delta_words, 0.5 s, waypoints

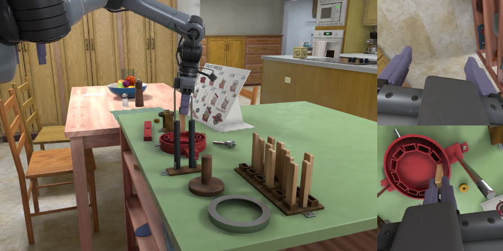R -17 261 1145, -12 99 -1, -5 0 100, 8. L -545 82 1132, 0 100 0, 98 0 -20, 94. Base. Camera 380, 0 27 96, 100 0 0

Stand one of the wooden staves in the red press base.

R down 3 tipnear 1 open 15 L right 0 B500500500
